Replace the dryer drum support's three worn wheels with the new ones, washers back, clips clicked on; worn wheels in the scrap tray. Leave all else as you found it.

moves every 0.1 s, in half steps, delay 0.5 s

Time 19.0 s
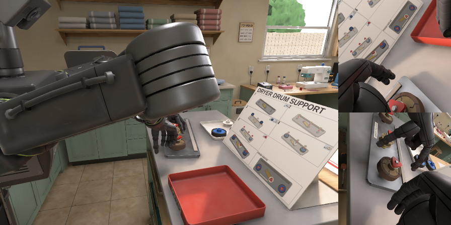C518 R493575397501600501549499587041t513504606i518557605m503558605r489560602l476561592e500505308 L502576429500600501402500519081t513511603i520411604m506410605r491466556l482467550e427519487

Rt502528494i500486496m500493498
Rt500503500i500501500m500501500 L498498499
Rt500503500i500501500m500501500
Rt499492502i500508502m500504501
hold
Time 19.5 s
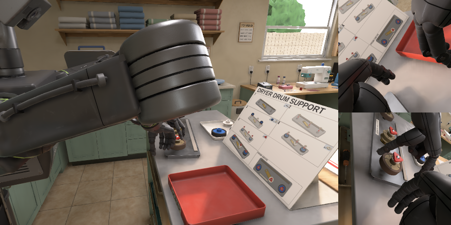C518 R493575394500600500549500587032t513514605i518559605m503558605r489560602l476561592e500504306 L501575421500600500403500525081t513511603i520411604m506410605r491466556l482467550e431518485

R496498499 L496498499
hold
hold
L498498499
hold
hold
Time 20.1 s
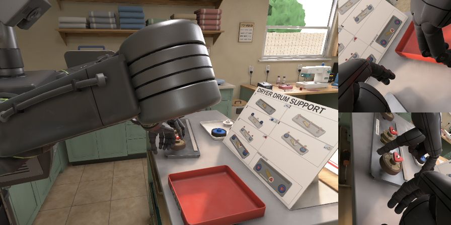C518 R493575394500600500549500587026t513520604i518559605m503558605r489560602l476561592e500504306 L501575421500600500403500525081t513511603i520411604m506410605r491466556l482467550e431518485

hold
B503504501
B508512502
B514522503
B519531505
B525539506
R496500505500500500500 B529546507
B533552508
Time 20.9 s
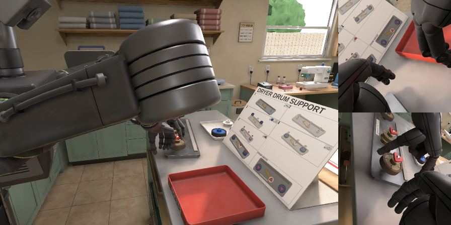C518 R492575395500600500549500587026t513520604i518559606m503559605r489560602l476561592e501504308 L501575421500600500403500525081t513511603i520411604m506410605r491466556l482467550e431518487

B535556509
B537559510
B538560510
B538560510
B537559509
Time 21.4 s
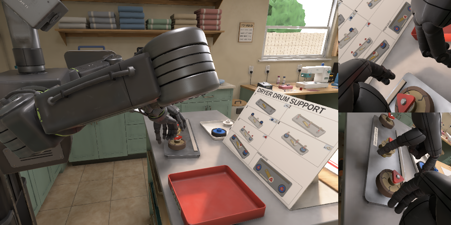C518 R496575419500600500547500588026t513520604i518559606m503559605r489560602l476561592e507505335 L504575446500600500403500523081t513511603i520411604m506410605r491466556l482467550e433518512

B535557509
B533552508
B529546508
B525539506
B520532505
